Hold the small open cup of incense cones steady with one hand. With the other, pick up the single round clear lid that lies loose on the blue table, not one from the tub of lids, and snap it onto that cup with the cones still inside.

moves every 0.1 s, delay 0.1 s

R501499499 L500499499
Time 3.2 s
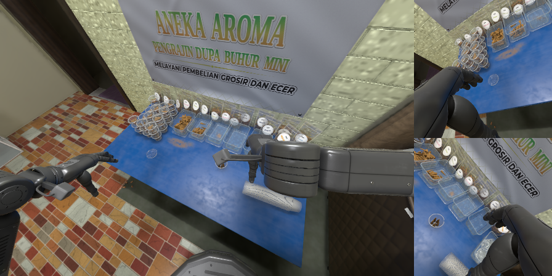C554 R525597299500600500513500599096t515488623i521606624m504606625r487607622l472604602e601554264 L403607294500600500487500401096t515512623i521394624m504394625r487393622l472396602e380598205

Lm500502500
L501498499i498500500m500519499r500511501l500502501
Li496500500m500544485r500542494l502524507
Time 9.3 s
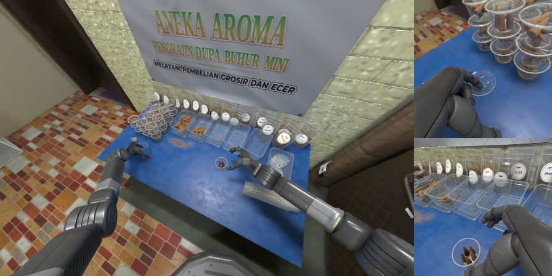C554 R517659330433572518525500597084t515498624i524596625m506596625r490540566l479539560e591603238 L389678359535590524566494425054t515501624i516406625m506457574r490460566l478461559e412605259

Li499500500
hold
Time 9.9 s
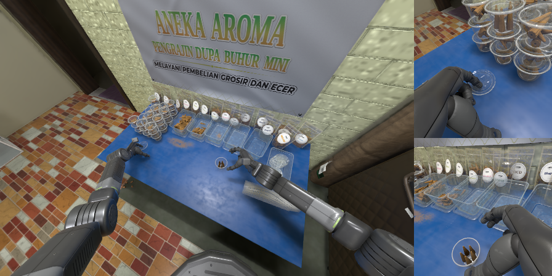C554 R517659330433572518525500597084t515498624i524596625m506596625r490540566l479539560e591603239 L389678359534590525566495425055t515501624i516405625m506457574r490460566l478461559e412604260

L503501495i498502500
L505501491
L508501485
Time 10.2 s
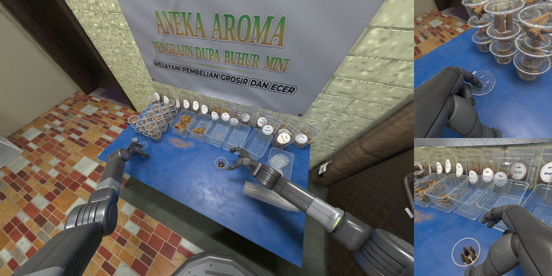C554 R517659330433572518525500597084t515498624i524596625m506596625r490540566l479539560e591603239 L389678359534590525566496425055t515501624i515405625m506457574r490460566l478461559e412605259

L511501480
L515500476i499503501
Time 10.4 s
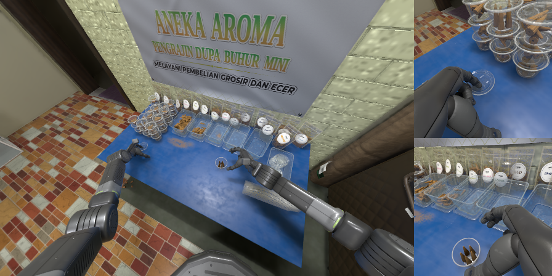C554 R517659330433572518525500597084t515498624i524596625m506596625r490540566l479539560e591603239 L390678357534591525566496425055t515501624i514404625m506457574r490460566l478461559e412608255

L516500473i500504501
L515500473
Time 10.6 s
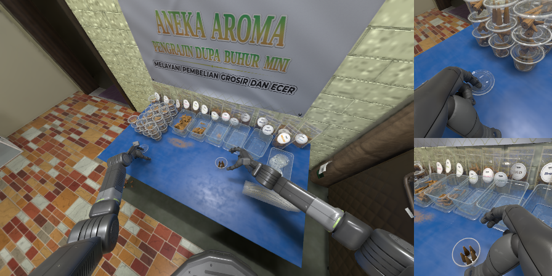C554 R517659330433572518525500597084t515498624i524596625m506596625r490540566l479539560e591603239 L393678352534591525566495425055t515501624i514404625m506457574r490460566l478461559e413612249

L514501476
L511499481
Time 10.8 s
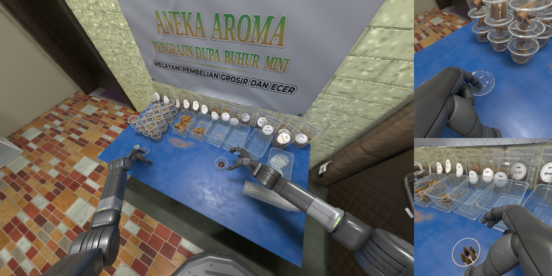C554 R517659330433572518525500597084t515498624i524596625m506596625r490540566l479539560e591603239 L395678347534591525566495425054t515501624i514406626m506457574r490460566l478461559e414615242

L507498487
L503494494
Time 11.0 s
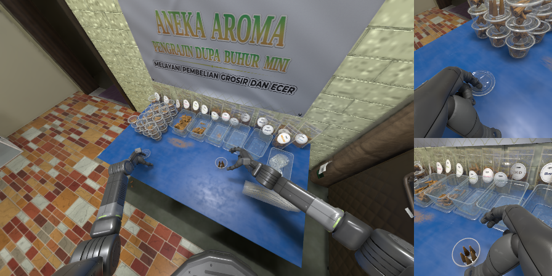C554 R517659330433572518525500597084t515498624i524596625m506596625r490540566l479539560e591603239 L398678343534591525566495425054t515501624i515406626m506457574r490460566l478461559e415618238

L500488500
L497485505i501499500
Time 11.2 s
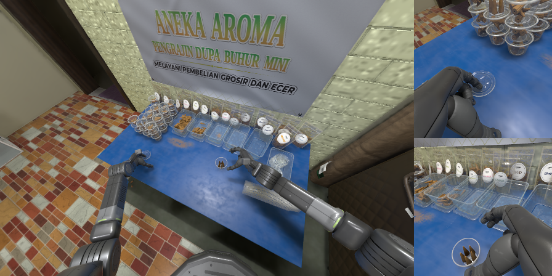C554 R517659330433572518525500597084t515498624i524596625m506596625r490540566l479539560e591603239 L398678342535591524566494425053t515501624i514408626m506457574r490460566l478461559e416618236

L493487510501500501500
L488491516502500502500i501498500
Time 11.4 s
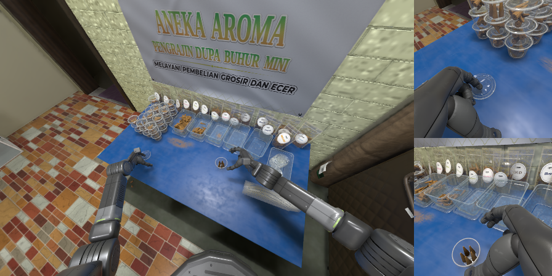C554 R517659330433572518525500597084t515498624i524596625m506596625r490540566l479539560e591603239 L398675343535591524566494425053t515501624i515408626m506457574r490460566l478461559e415618236

L483496522502500502500
L482498523502500502500
